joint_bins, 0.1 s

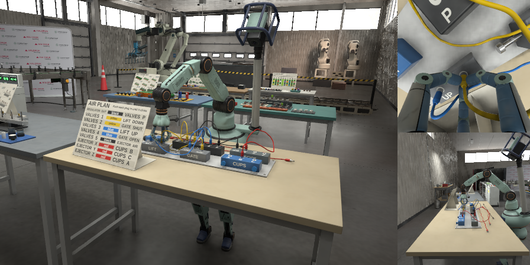R joints 15 31 82 3 57 -39, 526 -149 69, 0 -1 -100, 93 37 0, 9, tips 0 -13 132, 12 6 131, -10 5 132. Torso joints 218. Base. Camera 1787 631 510, -88 -39 -25, -41 91 3

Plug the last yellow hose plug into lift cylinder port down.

128 127 128 128 129 128 0 128 121 131 136 132 134 120 133 134 128 128 128 128
